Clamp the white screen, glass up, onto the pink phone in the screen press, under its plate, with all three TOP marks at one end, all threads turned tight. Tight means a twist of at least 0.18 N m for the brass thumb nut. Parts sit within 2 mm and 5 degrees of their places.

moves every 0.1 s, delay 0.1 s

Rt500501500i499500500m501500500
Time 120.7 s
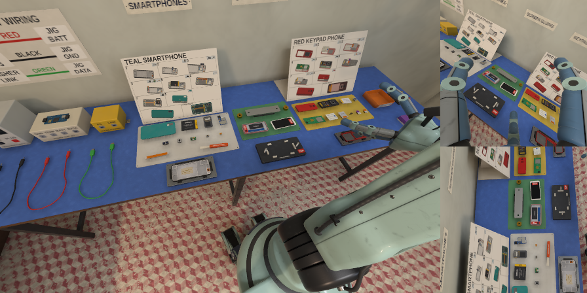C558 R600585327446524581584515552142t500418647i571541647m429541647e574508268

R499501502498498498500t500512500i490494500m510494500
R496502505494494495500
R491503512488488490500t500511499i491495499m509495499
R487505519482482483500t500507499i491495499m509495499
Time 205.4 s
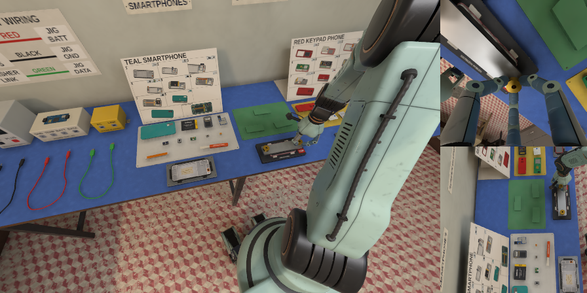C558 R588653349500600500592500539021t500482646i516510646m484510646e561522302

R500500500500559500500
R500500500501559500500
R500499500501559500500
R500499500500559500500
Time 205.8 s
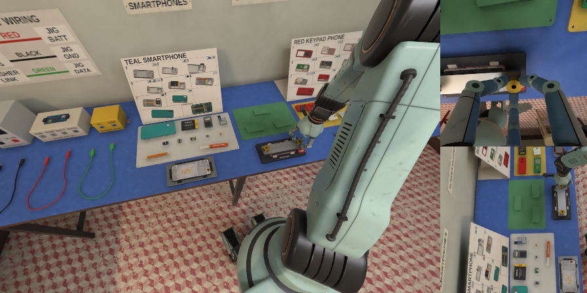C558 R588653349500600500588500453021t500482646i516510646m484510646e561522302

R500500500500559500500
R500500500500558500500
R500499500500559500500
R500500500500556500500
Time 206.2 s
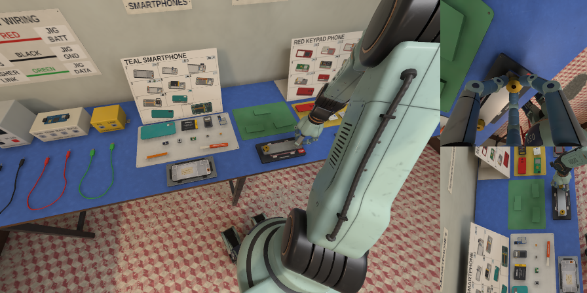C558 R588653349500600500519500402021t500482646i516509646m484510646e561522302

R500500500500534500500
R500499499500512500500
hold
hold
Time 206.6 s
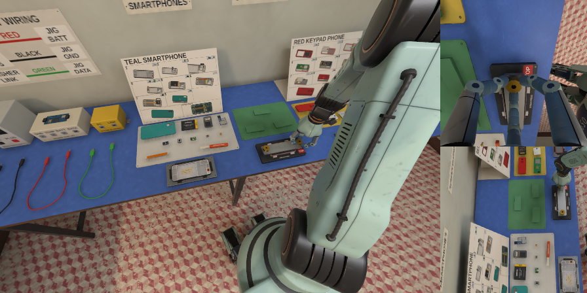C558 R588653349500600500466500406021t500482646i516509646m484510646e561522302

R500500500500499500500t500506498i493496497m507496497
R500500500500498500500t500501500i499500500m501500500
R500499500500496500500t500498500i502501500m498501500
R500500500500491500500t500496500i503502500m497502500
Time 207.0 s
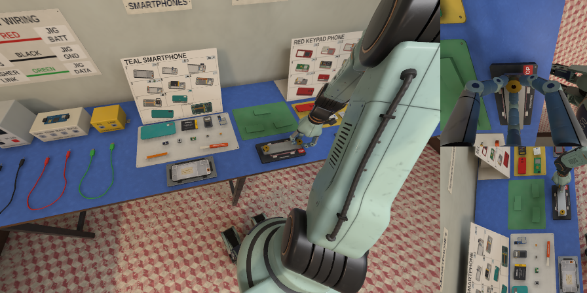C558 R588653349500600500467500406023t500481647i517510646m483510646e561522302

R500500500500472500500
R500500499500452500500
R500500500500443500500t500498500i501500500m499500500
R500500500500441499500i501500500
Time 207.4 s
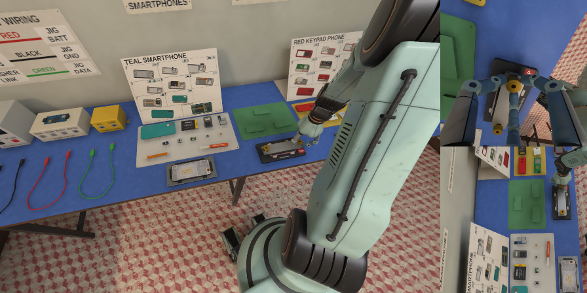C558 R588653349500600500508500400029t500477647i519512646m480512646e561521302

R500500500500441499500m499500501
R500499500499440500500t500499500i501501501
R500499500499440500500
R500500500500441500500i501501500m499500500
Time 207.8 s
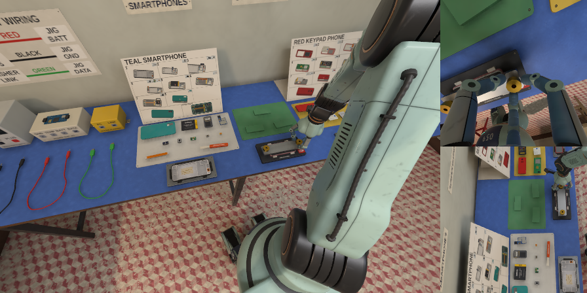C558 R588653349500600500583500444031t500476647i520512646m479512647e561521302

R500500500500441500500
R500500500500442500500
R500500500500441500500
R500500500499441500500
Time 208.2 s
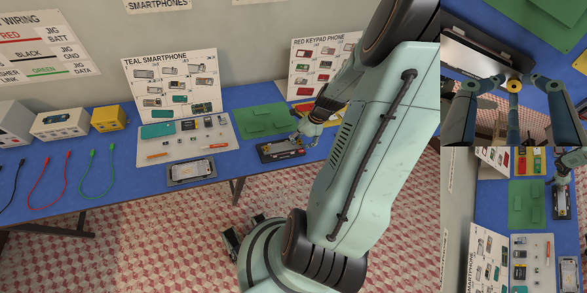C558 R588653349500600500596500529033t500475647i521513646m479512647e561521302

R500500500499441500500
R500500500500440500500
R500500500500441500500
R500500500500442499500
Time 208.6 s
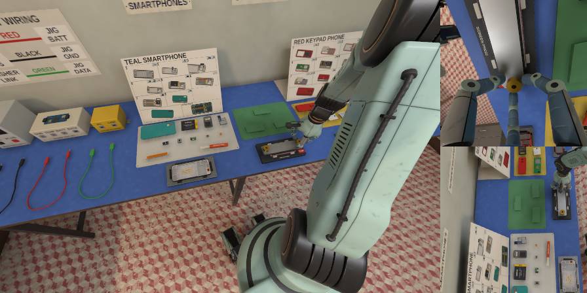C558 R588653349500600500536500593033t500475647i521513646m478512647e561521302

R500501500500441499500
R500500500499441500500
R500500500499442500500
R500500500500441500500
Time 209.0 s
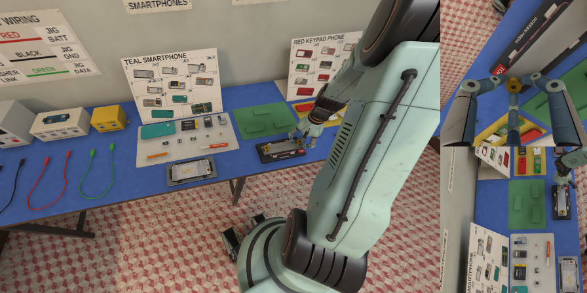C558 R588653349500600500450500587033t500475647i521513646m478512647e561521302

R500500500500441500500
R500500500500441499500
R500500500500441499500
R500500500500440500500
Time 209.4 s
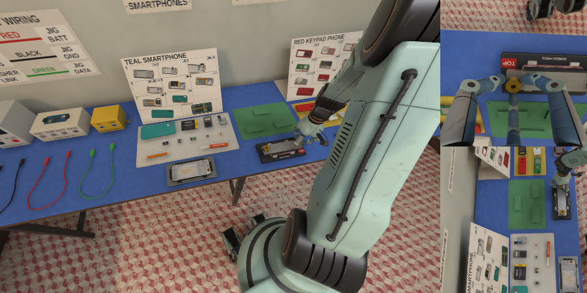C558 R588653349500600500401500516033t500475647i521513646m478512647e561521302

R500500500499442500500
R500500500500445499500
R500500500500465500500
hold
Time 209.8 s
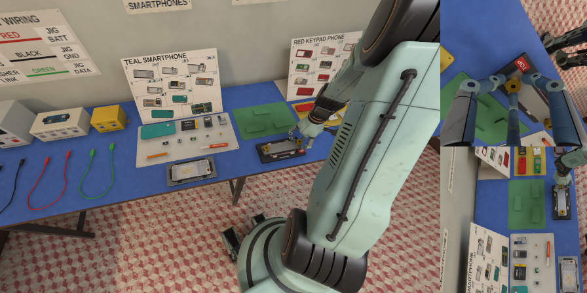C558 R588653349500600500425500434033t500475647i521513646m478512647e561521302

hold
hold
Rt500505500i496498500m505498500
R500500500500501500500
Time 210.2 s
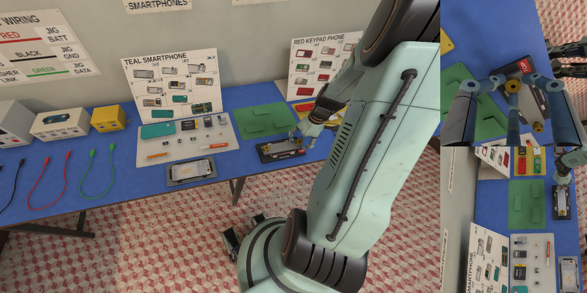C558 R588653349500600500432500427033t500475647i521513646m479512647e561521302

Rt500505500i496498500m505498500
R501500500500502500500t500501500i496497500m505497500
R500501500500504500500i496497500m505497500
R500501500500509500500t500504499i497498499m504497498
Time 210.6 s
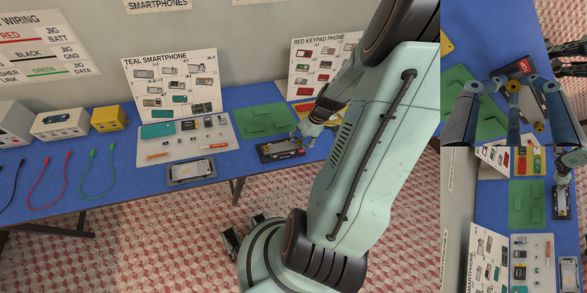C558 R588653349500600500430500429024t500479647i517510647m483510647e562521302

R500500500500528500500t500509496i492495495m509494494
R501500501500548500500t500513494i486493492m514491491
R500500500500558500500t500513494i485493492m515490491
R500500500501559500500
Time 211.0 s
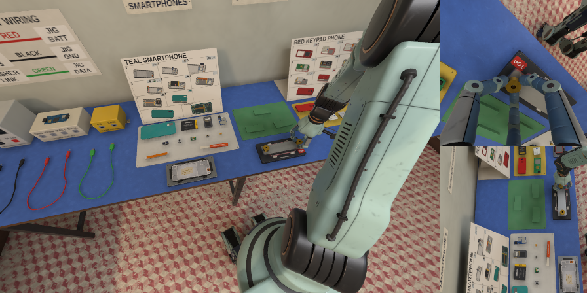C558 R588653349500600500404500473021t500481646i517509646m485510646e562522302

R500500500500559500500m514489492
R500499500500559500500t500511495
R500500500500560500500
R501500500500560500500
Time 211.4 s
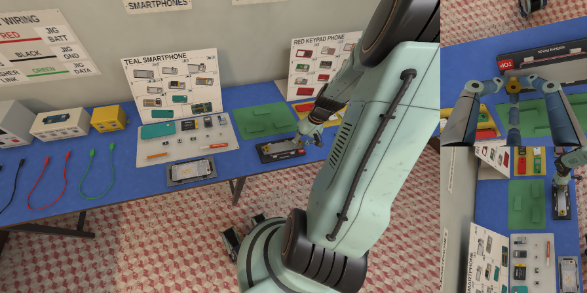C558 R588653349500600500418500558021t500481646i516509646m485510646e561522302

R501499500500559500500
R500500500501559500500
R500500500501559500500
R501499500500559501500i485494493m513488492
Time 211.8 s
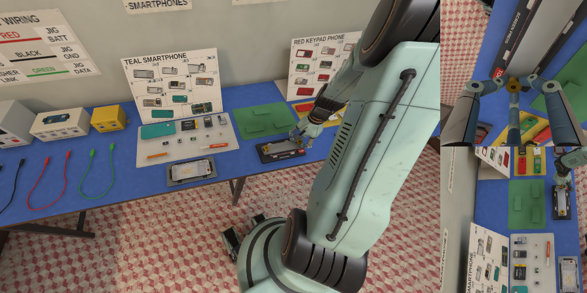C558 R588653349500600500494500600021t500482646i516509646m485510646e561522302

R501500500500560501500
R500500499501559500500
R500500499501559500500
R500500499500559500500
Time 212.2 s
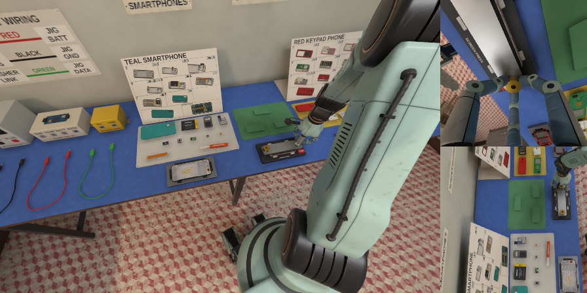C558 R588653349500600500574500567021t500481646i516510646m484510646e562522302

R500500499500559500500
R500500499500559500500
R500499499500559500500
R500500499500559500500
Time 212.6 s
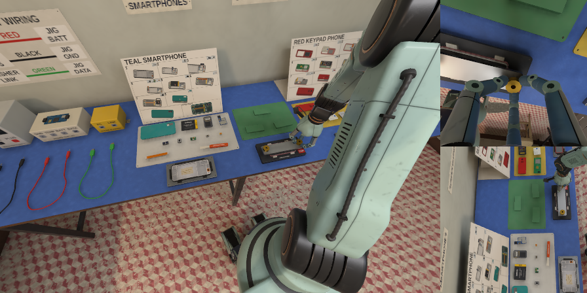C558 R588653349500600500599500484021t500481646i516510646m485510646e561522302

R500500500501559500500
R500500500501559500500
R500500500500559500500
R500500500500559500500
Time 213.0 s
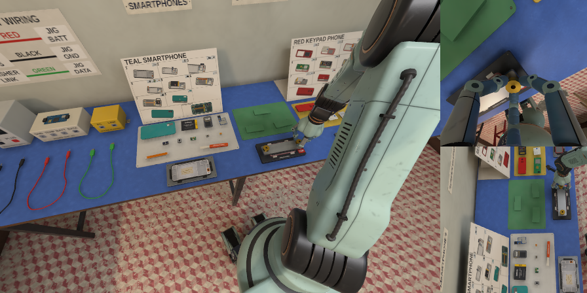C558 R588653349500600500549500413021t500481646i516510646m484510646e562522303

R499500500501559500500
R499500500501555500500
R500500500500535500500
hold
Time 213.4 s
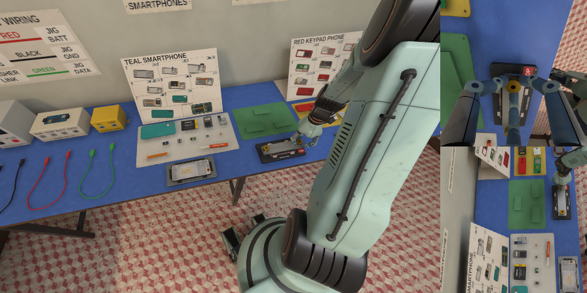C558 R588653349500600500470500405021t500481646i516510646m484510646e561522302

hold
R500499500500500500500
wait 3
Rt500508497i489495495m510491494
R500500500500499500500t500503499i496498498m503497498
R500500500500496500500t500499500i501501500m499501500
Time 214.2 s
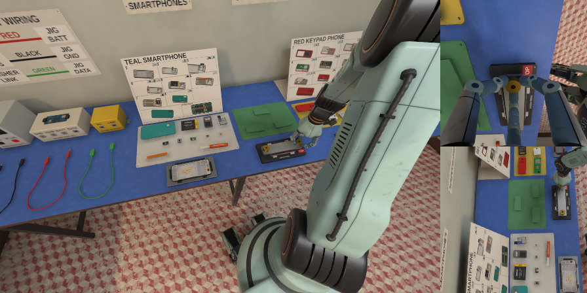C558 R588653349500600500466500406022t500481646i516510646m484510646e561522302

R500500500500491500500t500497500i503502500m497502500
R500500501500472500500t500496500i503502500m497502500
R499500501500453500500i503501500
R499500500500445500500m498501500
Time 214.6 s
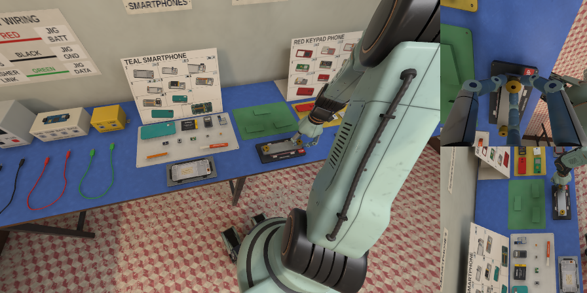C558 R588653349500600500496500400029t500477647i519512646m481511647e562522302

R500500500500444500500t500499500m498501500
R500500500499442500500i501500500
R500500500499442500500t500499500m499500500
R500500500500443500500
